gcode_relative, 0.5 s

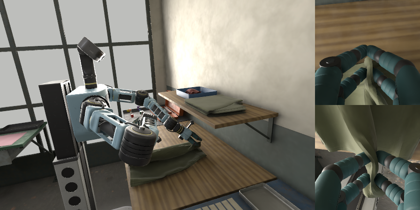R 241 -121 120, -25 30 -92, -8 -95 -29, 1, tips 18 0 130, 19 17 130, -19 16 130, -19 -2 131. L 630 -34 78, 75 -13 -64, -17 -99 0, 0, tips 19 4 131, 19 -5 133, -19 -6 132, -19 10 131. Base. Camera 161 -908 589, 24 94 -25, 96 -27 -8

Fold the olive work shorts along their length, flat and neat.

T1 G91 G1 X0.0 Y-5.5 Z-7.1 A1.3 B0.0 C-0.3 S0.0
T2 G91 G1 X0.1 Y-3.0 Z-2.9
